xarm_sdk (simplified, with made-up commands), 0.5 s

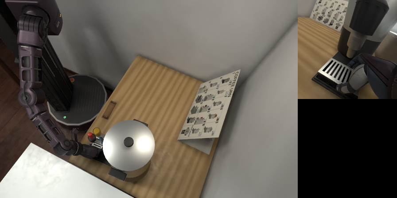R 321 -590 40, 14 35 -93, 93 -36 0, 35, tips 14 7 105, 13 71 105, 5 37 53, -8 36 47, -18 35 43. Base. Camera 540 -880 1152, 5 47 -88, 100 -1 5
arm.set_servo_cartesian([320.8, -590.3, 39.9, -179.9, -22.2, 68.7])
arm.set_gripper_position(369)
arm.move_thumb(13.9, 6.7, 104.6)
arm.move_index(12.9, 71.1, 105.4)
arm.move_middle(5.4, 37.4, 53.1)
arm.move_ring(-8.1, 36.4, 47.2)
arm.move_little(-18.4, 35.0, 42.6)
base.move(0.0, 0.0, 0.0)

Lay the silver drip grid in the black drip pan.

arm.set_servo_cartesian([320.6, -589.9, 38.2, -179.9, -22.2, 68.7])
arm.set_gripper_position(205)
arm.move_thumb(14.3, 33.7, 99.7)
arm.move_index(15.2, 44.1, 100.3)
arm.move_middle(5.4, 36.9, 53.7)
arm.move_ring(-8.2, 36.5, 47.2)
arm.move_little(-18.1, 35.0, 42.5)
base.move(-0.1, 0.1, 0.0)
